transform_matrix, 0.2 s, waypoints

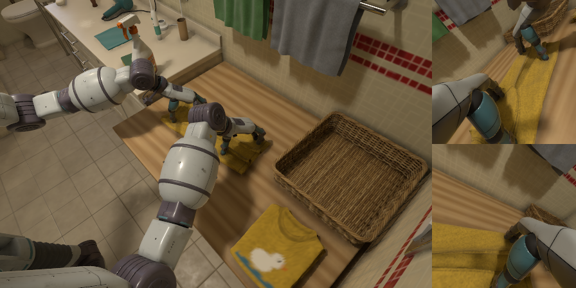R 757 -27 23, 1 0 -100, 98 -21 1, 114, tips 21 -9 153, 30 125 155, 6 125 155. L 678 216 24, 2 -1 -100, -92 38 -2, 97, tips 21 1 153, 30 -116 155, 6 -117 154. Base. Camera 404 -468 771, 30 53 -79, 82 -57 -7
right matrix: 0.210 0.978 0.010 0.757 0.978 -0.210 -0.001 -0.027 0.002 0.010 -1.000 0.023; gripper: 0.114; thumb: 0.021 -0.009 0.153; index: 0.030 0.125 0.155; middle: 0.006 0.125 0.155
left matrix: -0.385 -0.923 0.017 0.678 -0.923 0.385 -0.014 0.216 0.006 -0.022 -1.000 0.024; gripper: 0.097; thumb: 0.021 0.001 0.153; index: 0.030 -0.116 0.155; middle: 0.006 -0.117 0.154
base: 0.000 0.000 0.000

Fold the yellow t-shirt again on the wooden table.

right matrix: 0.159 0.987 0.010 0.761 0.987 -0.159 0.000 -0.026 0.002 0.010 -1.000 0.021; gripper: 0.103; thumb: 0.021 0.001 0.155; index: 0.030 0.118 0.156; middle: 0.006 0.120 0.155
left matrix: -0.336 -0.942 0.018 0.671 -0.942 0.336 -0.013 0.214 0.006 -0.022 -1.000 0.021; thumb: 0.021 0.001 0.154; middle: 0.006 -0.117 0.155
